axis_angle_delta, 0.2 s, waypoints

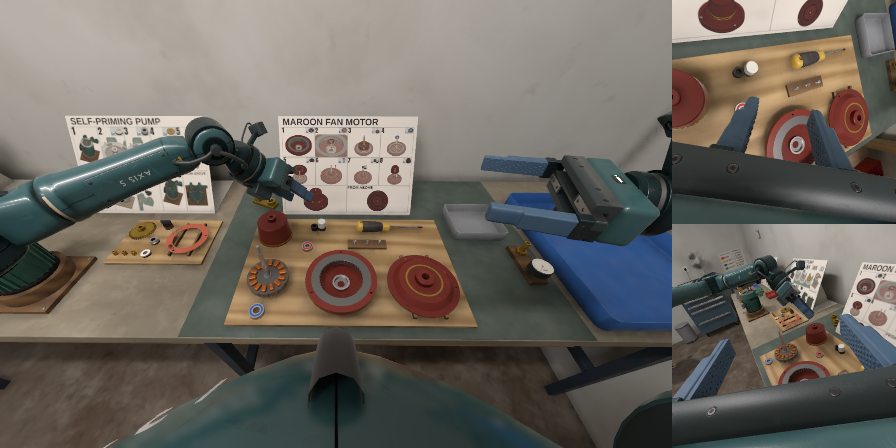R 362 -204 1159, 37 93 -9, 93 -37 -3, 110. L 537 87 1005, 33 -54 -77, -48 -80 35, 52. Base. Head 0 45. Camera 111 0 1336, 71 0 -70, 0 -100 0

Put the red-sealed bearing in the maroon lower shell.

right position: 0.0 0.0 0.0
left position: 0.5 0.0 -2.2; rotation: 0.83 -0.05 0.55 9.0
base: 0.0 0.0 0.0
